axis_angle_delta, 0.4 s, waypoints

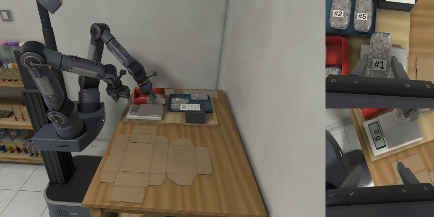R 358 -88 162, 12 45 -88, 97 -26 0, 80. L 511 60 103, 49 0 -87, 0 -100 0, 51. Base. Camera 659 -1197 741, -7 87 -48, 100 8 0

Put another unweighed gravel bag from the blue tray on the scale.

right position: 0.0 0.0 0.0
left position: -3.0 -1.6 -3.4; rotation: 0.07 0.82 -0.56 0.1; gripper: 6.6
